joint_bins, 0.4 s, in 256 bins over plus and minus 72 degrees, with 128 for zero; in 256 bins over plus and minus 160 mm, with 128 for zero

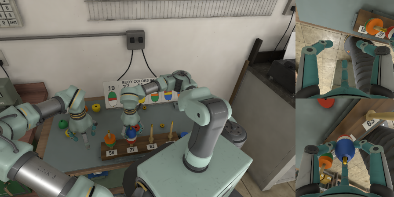R joints 92 21 -89 110 -124 111 63, 430 -43 150, 0 0 -100, -99 16 0, 48, tips 0 -32 146, 28 16 146, -28 16 146. L joints 122 36 -118 111 -94 89 -31, 452 177 228, 0 0 -100, 33 -94 0, 69, tips 0 42 146, 37 -21 146, -37 -21 146. Torso joints 289. Base. Camera -112 277 890, 61 -48 -63, -59 -80 3

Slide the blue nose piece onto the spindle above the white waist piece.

128 128 128 128 128 128 128 59 128 128 128 127 129 128 128 128 128 128 128 128 128 128 128 128 122 128 128 128 128 128 128 128 128 128 128 128 128 128
